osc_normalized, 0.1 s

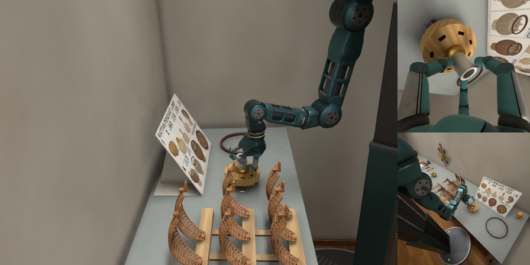R 351 227 111, 56 -20 -81, 76 -28 59, 50, tips 0 -33 152, 29 17 153, -29 17 153. Base. Camera -406 1245 855, 62 -65 -44, -74 -67 -7

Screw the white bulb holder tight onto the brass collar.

[-0.001, -0.007, 0.000, 0.001, 0.007, 0.325, 0.32, 0.000, 0.000, 0.000, 0.000, 0.000, 0.000, 0.000, 0.000, 0.000, 0.000, 0.000, 0.000]
